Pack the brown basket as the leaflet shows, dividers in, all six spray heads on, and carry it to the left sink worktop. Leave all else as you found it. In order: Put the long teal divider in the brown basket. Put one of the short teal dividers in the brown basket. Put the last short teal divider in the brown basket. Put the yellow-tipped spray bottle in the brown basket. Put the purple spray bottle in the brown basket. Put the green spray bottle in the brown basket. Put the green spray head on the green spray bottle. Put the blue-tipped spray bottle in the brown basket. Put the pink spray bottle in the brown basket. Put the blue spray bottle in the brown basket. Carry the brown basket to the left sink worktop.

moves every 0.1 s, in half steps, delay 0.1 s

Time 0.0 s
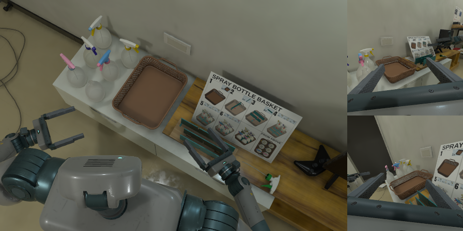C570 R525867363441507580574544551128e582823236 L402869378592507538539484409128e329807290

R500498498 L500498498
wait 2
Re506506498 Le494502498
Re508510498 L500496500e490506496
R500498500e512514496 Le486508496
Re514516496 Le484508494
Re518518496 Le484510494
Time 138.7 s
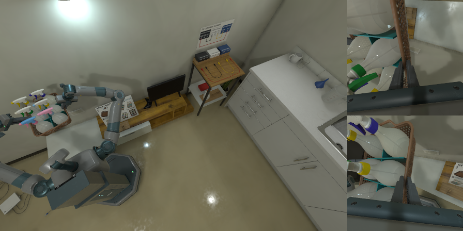C564 R282764392438578491565557550010e386763421 L227764367524578557435557450010e183773279

hold
hold
hold
R502496496 L504494499
hold
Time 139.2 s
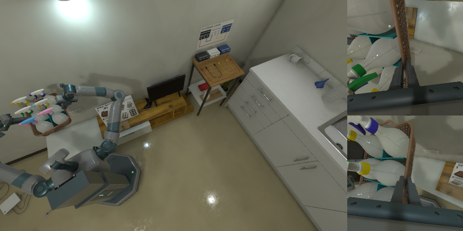C564 R282764392438578491565557550010e386763421 L227764367524578557435557450010e183773279

hold
R501494494
hold
hold
B500499499
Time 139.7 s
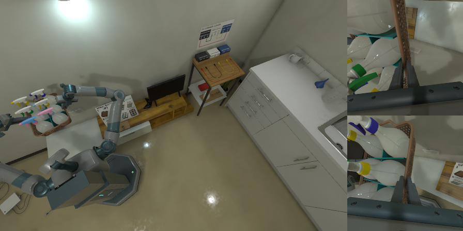C564 R282764392438578491565557550010e387763421 L227763367524578557435557450010e183773279

B500498495
B500496488
B500493481
B501490476
B501488470
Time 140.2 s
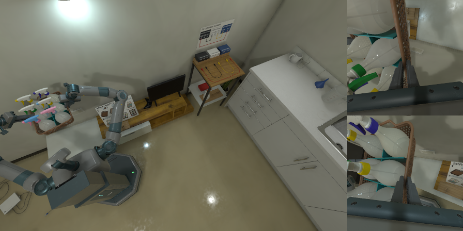C564 R291764396438578495568557547010e397763420 L235763374527578556432557454010e186773289

B501486464
L504494499 B500484458
B500482452
B500480447
B501478442
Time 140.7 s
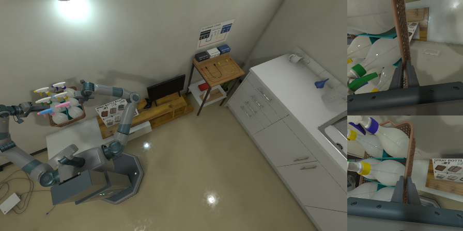C564 R319764408438578505574557535010e428763415 L260763396536578551426557465010e198773319

B501476438
B500474433
B500472429
L505492497505498497500 B500471426
R501494497498500504500 B500470423
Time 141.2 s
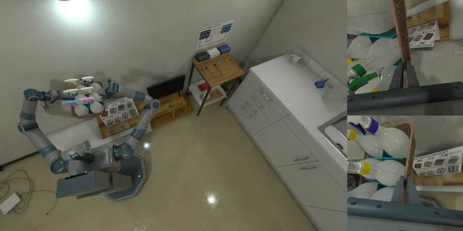C564 R367764417441578520580557516010e473763396 L307763420548578540419557485010e227773361

B500469420
B500469417
B499468415
B499467414
L502494496502498496500 B500466414
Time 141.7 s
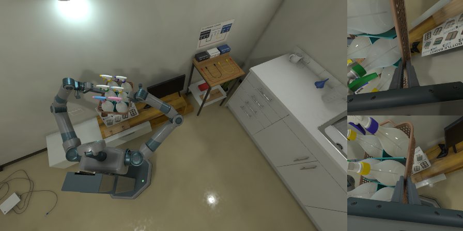C564 R425764411450578537582557490010e520762359 L369763432558578524418557510010e275773400

R499496496499502506500 L502494496 B500466413
R498496497 B500467413
R497494495499500506500 B499467413
B499467414
B500467415
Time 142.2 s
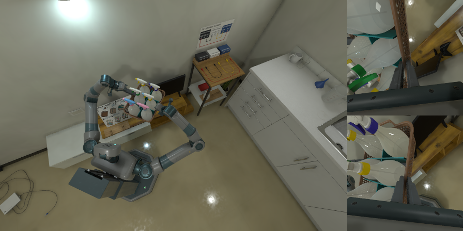C564 R482764387464578550574557465010e555762307 L435763424562578505426557535010e336773424

R496496498501500504500 L501494497501498494500 B500468417
B500469420
R494496499499500503500 L498494497501500494500 B500471423
B500472425
L498494497499500496500 B500473429
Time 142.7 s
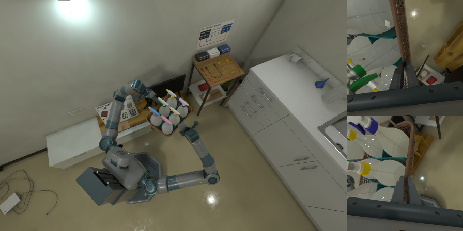C564 R524764349480579558561556444010e571762252 L490763399561578488439556556010e396773427

B500474433
B500476437
B500477442
B501479447
L499494498498500497500 B501482452
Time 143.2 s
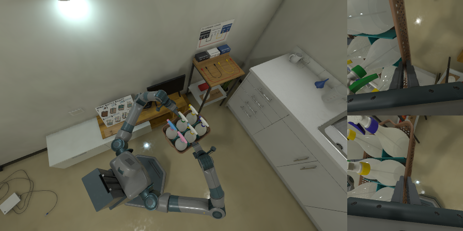C564 R548764313494579561547556432010e572762208 L526763369557579475453556569009e441773418

B501484457
R495494503502500503500 B500486463
L496494498 B500488469
B500491475
B501493481
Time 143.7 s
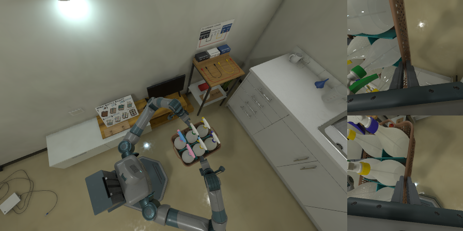C564 R558763290502579561537556426010e568762183 L544763348552579468462555575009e465772408

R495496503 B501495488
B500497494
B501500498
B504501500
B507501501
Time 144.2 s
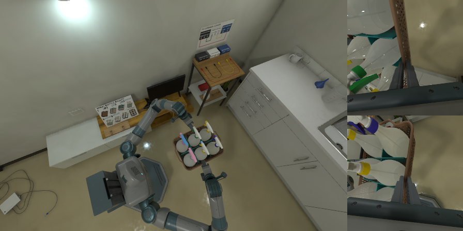C564 R560763286504579561535556425010e568762179 L547763345552579467464555575009e470772406

B511501501
B515501500
B518501499
B521501499
B525502500
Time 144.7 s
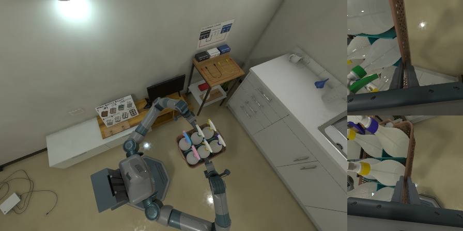C564 R567764290503579561535556425010e575762183 L554763349552579467464555575009e478772410

B529502500
B532503500
B535503499
B537503499
B540503499
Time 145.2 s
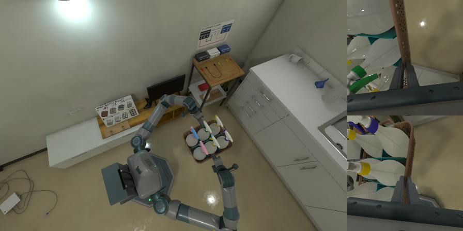C564 R582764299504579561535556425010e590762192 L569763358552579467464555575009e493772419

B543503500
B546503500
B549503499
B551504499
B553504499
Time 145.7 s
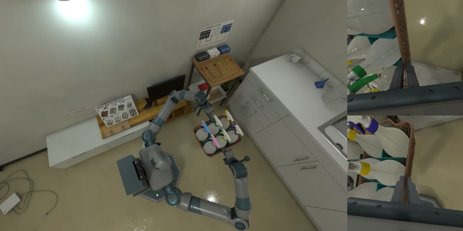C564 R604764311504579561535556425010e611762204 L591763370552579467464555576009e515772431

B555504499
B557504499
B559505499
B561505499
B562504499
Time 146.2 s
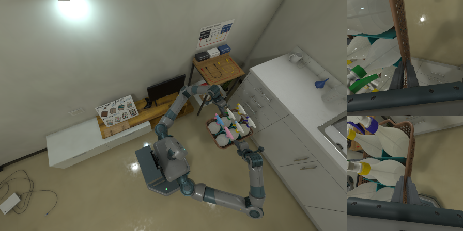C564 R631764326504579561535556425010e637762219 L618763385552579467465555576009e542772446

B563504499
B564505499
B565505499
B565505499
B566505499
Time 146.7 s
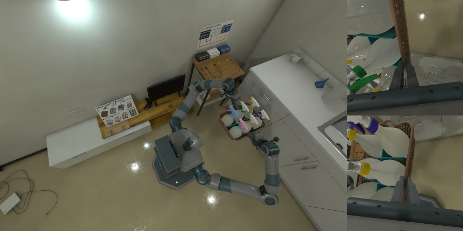C564 R661764342504579561534556425010e667762235 L649763401551579466465555576009e573772463

B566505499
B566505499
B566505499
B565505499
B565504499
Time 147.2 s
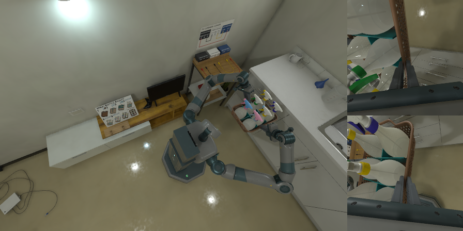C564 R692764359504579561534556424010e697762252 L680763418551579466465555576009e604772480

B564504499
B563505499
B562505499
B561505499
B559504499
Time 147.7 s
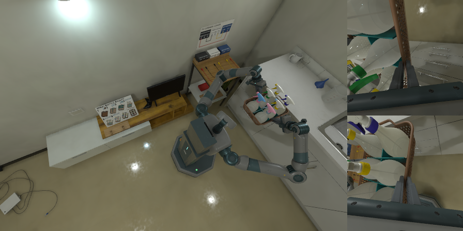C564 R721764375504579561534556424010e727762268 L709763434551579466466555576009e634772497

B557504499
B555504499
B553504499
B551504499
B549504499
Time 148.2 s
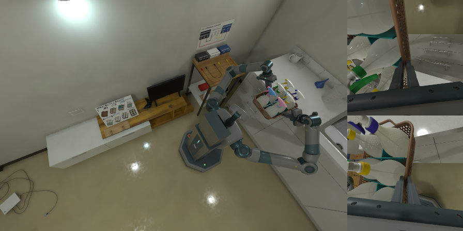C564 R747764388505579561534556424010e752762281 L735763448551579466466555576009e660772510

B547503499
B544503500
B541503500
B538503499
B535503499
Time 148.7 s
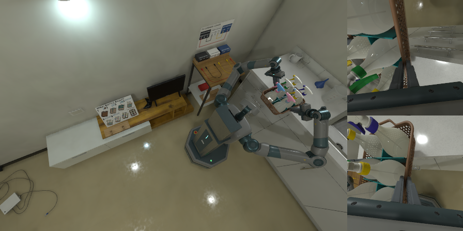C564 R767764399505579561533556424010e772762292 L756763458551579466466555576009e680772521

B532503500
B529502500
B526501500
B522501499
B518502499
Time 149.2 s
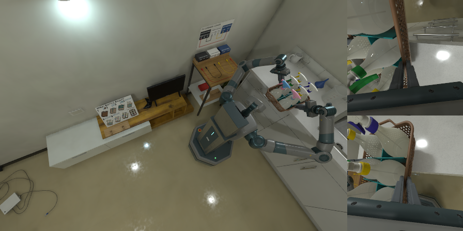C564 R780764406505579561533556424010e785762299 L769763465551579466466555576009e694772528

B515502500
B512501500
B508500500
B504500500
hold
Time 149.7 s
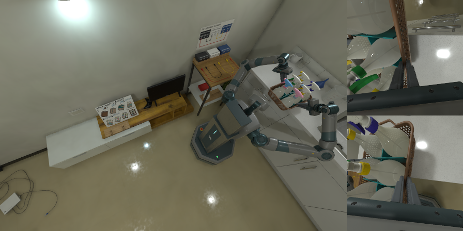C564 R785764409505579561533556424010e790762301 L774764468551579466466555576009e699772531

hold
hold
hold
R517498508498500504500 L517498510502498496500
R538500518 L537498519
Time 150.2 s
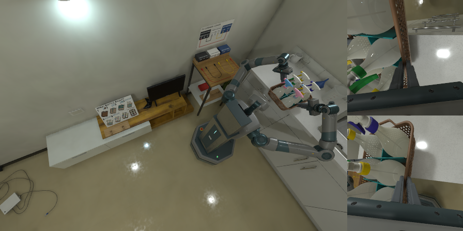C564 R785764409505580560533556424010e790762302 L774763468551579466466555577009e699772531

R563502530 L562500531502498496500
R580504540 L578502541
R589506544 L588502545
R592506544 L591500545
R592504544503500501500 L591500545
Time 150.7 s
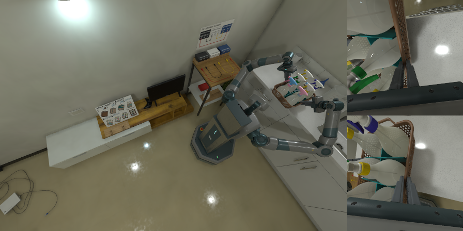C564 R802765417503581559534555423009e793763311 L790765476551580468466553577009e705772527

R592504544 L591500545498498494500
R589506544 L586500546
R582506539 L578502541
R563512530 L560508532498498497500
R542518520 L542516523
